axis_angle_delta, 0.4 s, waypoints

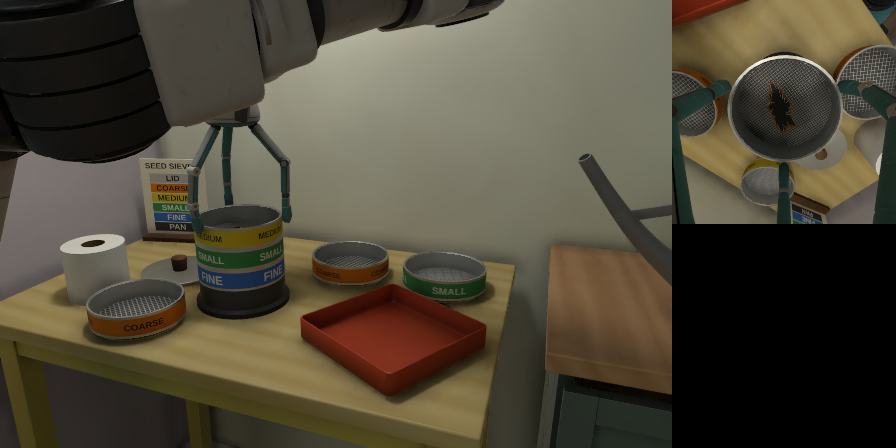R 493 -83 147, 0 0 -100, -15 99 0, 145, tips 0 -78 199, 67 39 199, -70 40 200. Base. Camera -246 -472 385, 91 28 -30, 29 -96 -1

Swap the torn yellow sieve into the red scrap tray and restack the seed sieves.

position: 0.0 0.0 -1.6; rotation: 0.72 -0.19 0.66 0.1; gripper: 13.5; thumb: 0.0 0.3 0.0; index: -0.3 -0.2 0.1; middle: 0.6 -0.3 0.0
base: 0.0 0.0 0.0
